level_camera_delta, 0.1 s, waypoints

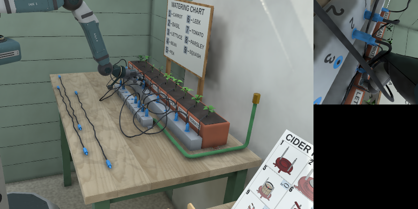R -28 531 1519, 88 44 -16, 21 -6 98, 1, tips 17 36 106, 18 59 107, 6 45 63. Base. Camera 1427, 2 39 92, 100 -6 0

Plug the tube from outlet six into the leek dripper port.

R500502500499500500499t504521487i504481487m500499501 B500500500
